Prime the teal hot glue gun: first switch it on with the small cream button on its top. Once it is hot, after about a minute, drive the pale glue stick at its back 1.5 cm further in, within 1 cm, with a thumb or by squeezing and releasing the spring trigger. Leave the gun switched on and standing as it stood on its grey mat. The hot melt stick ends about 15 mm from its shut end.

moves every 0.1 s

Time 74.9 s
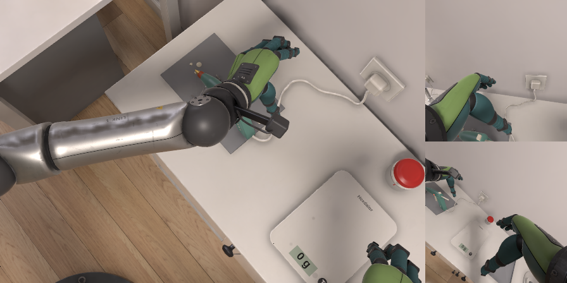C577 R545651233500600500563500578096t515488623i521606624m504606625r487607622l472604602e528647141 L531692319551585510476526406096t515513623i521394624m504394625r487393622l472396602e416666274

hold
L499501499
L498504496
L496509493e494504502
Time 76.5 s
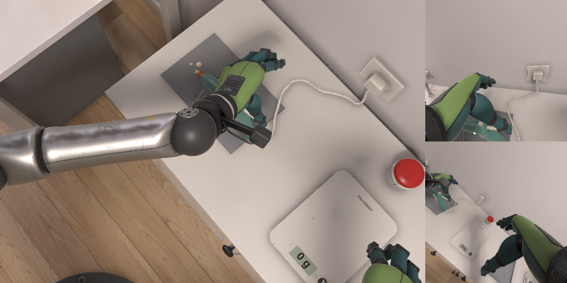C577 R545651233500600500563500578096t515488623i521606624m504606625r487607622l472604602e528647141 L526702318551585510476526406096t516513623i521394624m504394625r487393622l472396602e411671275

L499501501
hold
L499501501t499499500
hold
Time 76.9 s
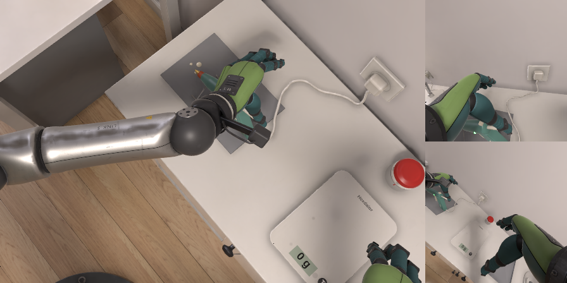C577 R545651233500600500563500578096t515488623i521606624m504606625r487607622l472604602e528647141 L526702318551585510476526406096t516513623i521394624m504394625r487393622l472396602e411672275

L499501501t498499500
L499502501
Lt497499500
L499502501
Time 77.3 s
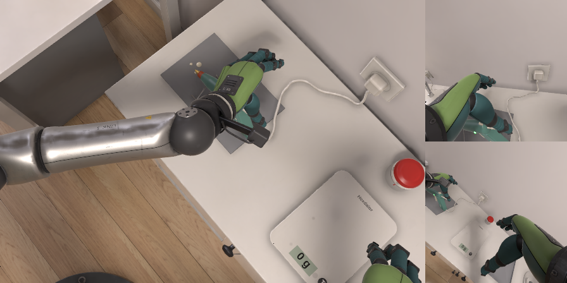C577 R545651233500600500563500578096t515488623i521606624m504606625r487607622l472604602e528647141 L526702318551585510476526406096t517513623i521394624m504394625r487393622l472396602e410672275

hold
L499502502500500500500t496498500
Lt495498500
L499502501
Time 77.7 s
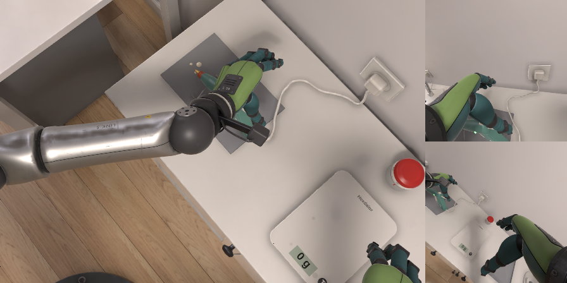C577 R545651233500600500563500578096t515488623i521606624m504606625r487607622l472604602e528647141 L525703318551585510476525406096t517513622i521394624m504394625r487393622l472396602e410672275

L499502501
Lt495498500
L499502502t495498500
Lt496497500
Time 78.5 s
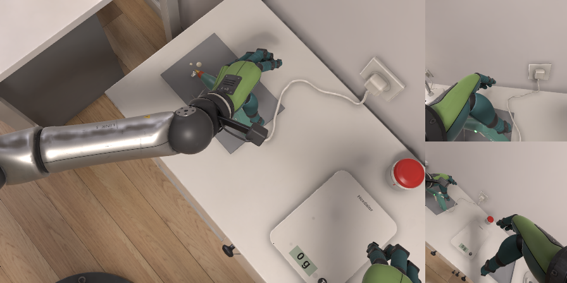C577 R545651233500600500563500578096t515488623i521606624m504606625r487607622l472604602e528647141 L525703319551585510476525406096t515510623i521394624m504394625r487393622l472396602e410672275

Lt495496501
L499502502t497496501
hold
L499503502t498498500
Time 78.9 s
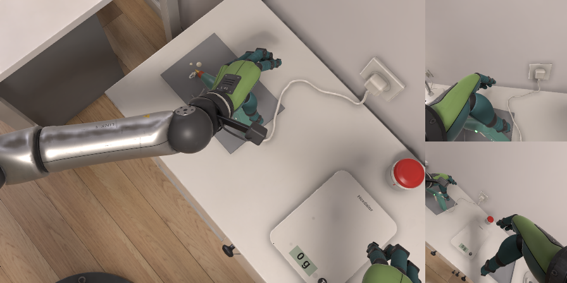C577 R545651233500600500563500578096t515488623i521606624m504606625r487607622l472604602e528647141 L525704319551585510476525406096t514509623i521394624m504394625r487393622l472396602e410672275

hold
L499502502
Lt498499500
L500502502
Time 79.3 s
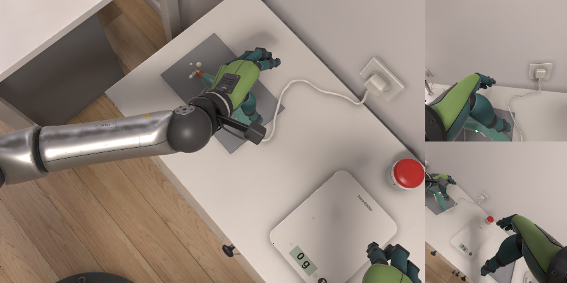C577 R545651233500600500563500578096t515488623i521606624m504606625r487607622l472604602e528647141 L524704319551585510476525406096t515508623i521394624m504394625r487393622l472396602e409672275

hold
L500502501
hold
hold
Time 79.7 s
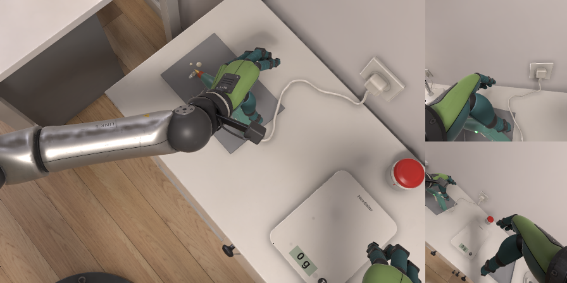C577 R545651233500600500563500578096t515488623i521606624m504606625r487607622l472604602e528647141 L524705320551585510476525406096t515509623i521394624m504394625r487393622l472396602e409673275

hold
Lt498499500
hold
L501495495
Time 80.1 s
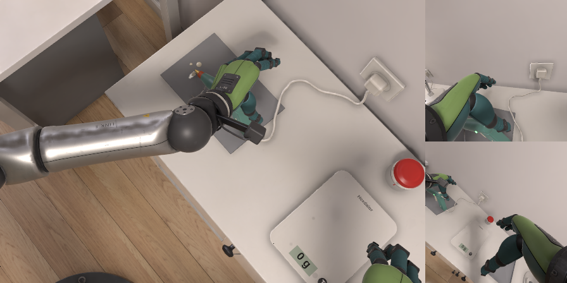C577 R545651233500600500563500578096t515488623i521606624m504606625r487607622l472604602e528647141 L524705320551585510476525406096t515509623i521394624m504394625r487393622l472396602e409673275

L503489487
L498480478t500501500
L489472472t501504500e488499508
L479469473t502504500e481499512
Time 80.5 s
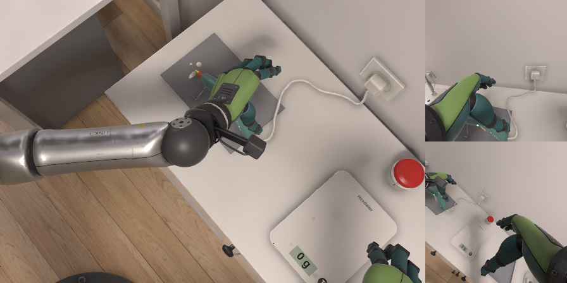C577 R545651233500600500563500578096t515488623i521606624m504606625r487607622l472604602e528647141 L523697311551585510476526406096t514510623i521394624m504394625r487393622l472396602e407673277

L474469474e478500512
L470470476e478500511
L468471478e478498511
L472476483
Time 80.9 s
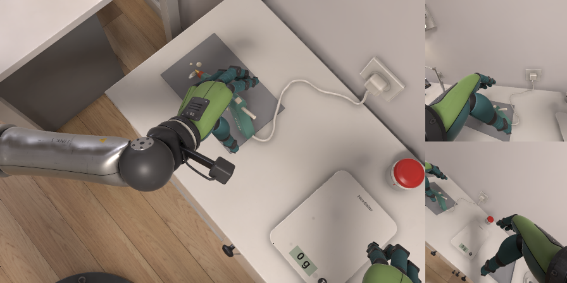C577 R545651233500600500563500578096t515488623i521606624m504606625r487607622l472604602e528647141 L510684301552585511476526406096t515512623i521394624m504394625r487393622l472396602e397673282

L479482487
L488490492
L495497497
hold
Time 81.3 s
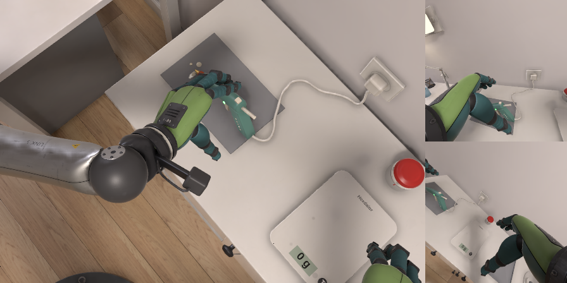C577 R545651233500600500563500578096t515488623i521606624m504606625r487607622l472604602e528647141 L504679297552585510476526406096t515512623i521394624m504394625r487393622l472396602e393672284

hold
hold
hold
hold
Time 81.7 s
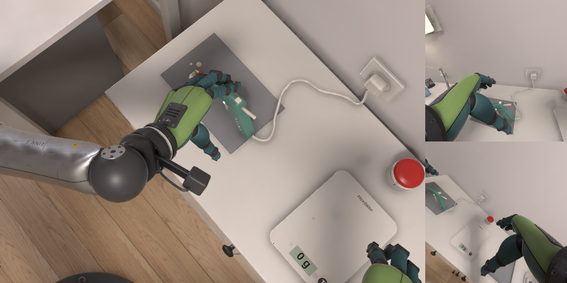C577 R545651233500600500563500578096t515488623i521606624m504606625r487607622l472604602e528647141 L504679297551585510476525406096t515512623i521394624m504394625r487393622l472396602e393672284

hold
hold
hold
hold
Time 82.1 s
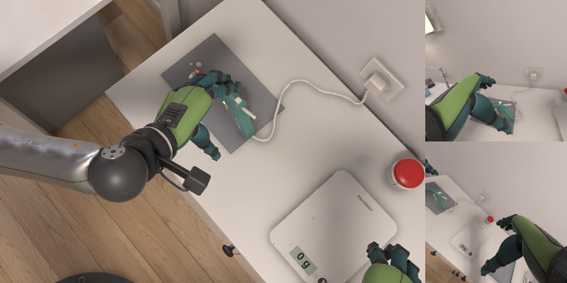C577 R545651233500600500563500578096t515488623i521606624m504606625r487607622l472604602e528647141 L504679297551585510476525406096t515512623i521394624m504394625r487393622l472396602e393672284

hold
hold
hold
hold
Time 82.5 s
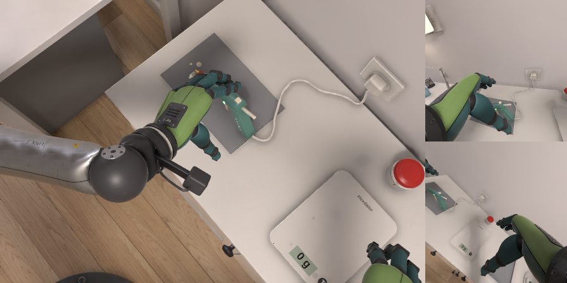C577 R545651233500600500563500578096t515488623i521606624m504606625r487607622l472604602e528647141 L504679297551585510476525406096t515512623i521394624m504394625r487393622l472396602e393672284

hold
hold
hold
hold
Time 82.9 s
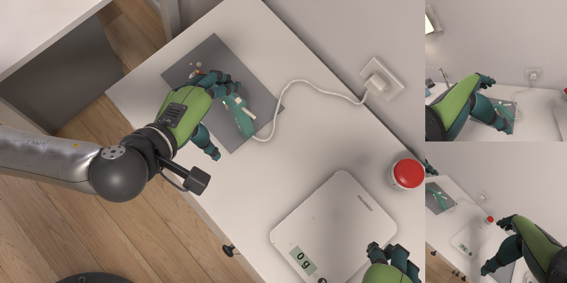C577 R545651233500600500563500578096t515488623i521606624m504606625r487607622l472604602e528647141 L504679297551585510476525406096t515512623i521394624m504394625r487393622l472396602e393672284

done
